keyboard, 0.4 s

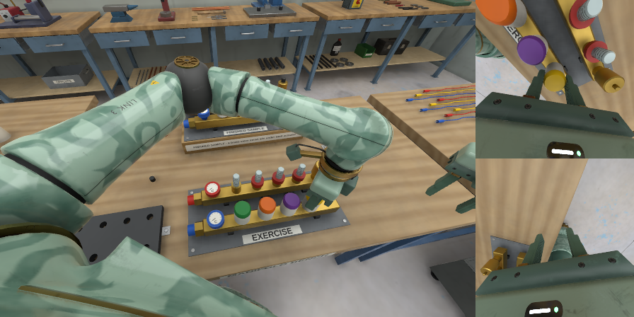R 458 357 186, 0 100 0, 66 0 -75, 45. L 187 400 211, -1 100 1, 58 -1 82, 39. Base. Head 24 50. Camera 1380, 0 77 64, 100 0 0

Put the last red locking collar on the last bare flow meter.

L> r3 z11
